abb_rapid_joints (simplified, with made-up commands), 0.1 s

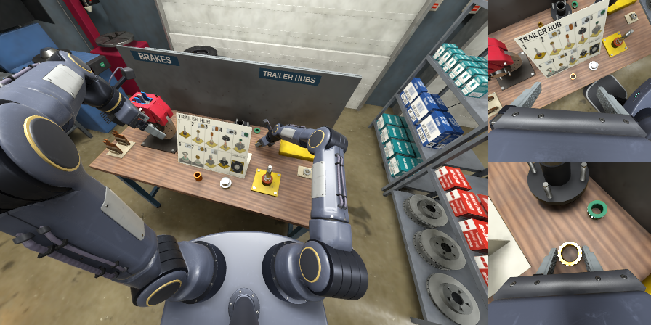R joints 6 76 8 53 -2 26 129, 726 -99 25, 42 38 -82, 67 -75 0, 50. L joints -51 19 -83 88 26 75 99, 464 313 398, 28 -30 -91, -72 -69 0, 110. Torso joints 557. Base. Head 0 55. Camera 46 0 780, 57 0 -82, 0 -100 0
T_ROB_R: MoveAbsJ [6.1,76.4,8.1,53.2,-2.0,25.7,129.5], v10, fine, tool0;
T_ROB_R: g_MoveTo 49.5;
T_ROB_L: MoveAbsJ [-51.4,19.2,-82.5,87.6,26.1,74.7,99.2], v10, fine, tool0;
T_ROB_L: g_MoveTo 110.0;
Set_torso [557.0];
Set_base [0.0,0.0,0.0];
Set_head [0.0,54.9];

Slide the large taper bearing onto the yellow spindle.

T_ROB_R: MoveAbsJ [5.8,70.5,8.4,58.5,-1.7,27.2,128.7], v300, fine, tool0;
T_ROB_R: g_MoveTo 42.9;
T_ROB_L: MoveAbsJ [-51.6,19.1,-82.6,87.6,26.1,74.6,99.2], v10, fine, tool0;
Set_base [-0.2,-0.2,0.0];
